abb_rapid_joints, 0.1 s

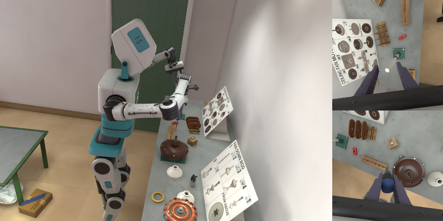R joints 107 21 -85 97 -71 88 -110, 415 1 260, 1 18 -98, 14 -97 -18, 29. L joints 99 71 -61 120 89 -110 -44, 423 353 320, 39 11 -91, -92 2 -39, 55. Torso joints 398. Base. Camera 268 -1362 1024, 4 88 -48, 99 1 11
T_ROB_R: MoveAbsJ [107.1,20.6,-85.0,96.7,-70.9,88.5,-109.6], vmax, fine, tool0;
T_ROB_R: g_MoveTo 28.5;
T_ROB_L: MoveAbsJ [99.0,70.8,-61.3,120.2,89.3,-110.3,-43.7], vmax, fine, tool0;
T_ROB_L: g_MoveTo 54.9;
Set_torso [398.3];
Set_base [0.0,0.0,0.0];

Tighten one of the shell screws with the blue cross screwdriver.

T_ROB_R: MoveAbsJ [108.6,15.4,-87.7,92.6,-71.3,93.1,-108.9], vmax, fine, tool0;
T_ROB_R: g_MoveTo 0.0;
T_ROB_L: MoveAbsJ [99.0,70.9,-61.3,120.2,89.4,-110.2,-43.7], vmax, fine, tool0;
